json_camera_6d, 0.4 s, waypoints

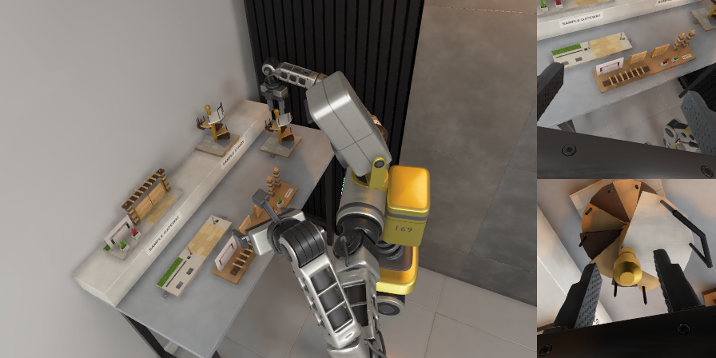R 36 -303 1670, 12 71 70, 78 37 -51, 50. L -16 97 830, -34 -5 94, 88 -37 30, 110. Base. Camera 1153, -12 -71 -70
{"right": {"position": [0.036, -0.303, 1.670], "rotation": [0.615, -0.606, 0.505, 0.779, 0.366, -0.510], "gripper": 0.050}, "left": {"position": [-0.016, 0.097, 0.830], "rotation": [-0.331, -0.928, -0.170, 0.878, -0.369, 0.304], "gripper": 0.110}, "base": [0.000, 0.000, 0.000]}

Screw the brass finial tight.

{"right": {"position": [0.034, -0.313, 1.658], "rotation": [0.614, -0.613, 0.497, 0.782, 0.387, -0.489], "gripper": 0.066}, "left": {"position": [-0.016, 0.097, 0.830], "rotation": [-0.331, -0.928, -0.170, 0.878, -0.369, 0.304], "gripper": 0.110}, "base": [0.000, 0.000, 0.000]}
